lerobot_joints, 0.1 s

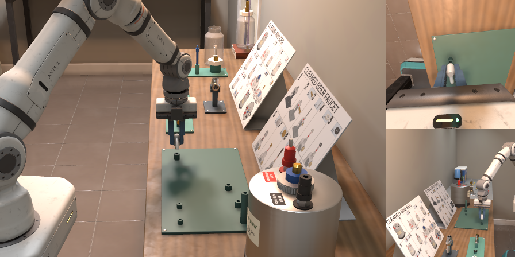R joints -59 44 90 0 46 141, 364 515 871, 0 1 -100, 99 15 0, 16. Torso joints 489. Camera 546 -947 1556, -8 91 -40, 100 10 1
{"j1.pos": -59.5, "j2.pos": 43.6, "j3.pos": 90.3, "j4.pos": 0.0, "j5.pos": 45.7, "j6.pos": 141.1, "grip.pos": 15, "t1.pos": 489.5}

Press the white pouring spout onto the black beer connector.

{"j1.pos": -57.6, "j2.pos": 40.5, "j3.pos": 92.2, "j4.pos": 0.0, "j5.pos": 46.8, "j6.pos": 139.2, "grip.pos": 0, "t1.pos": 489.5}
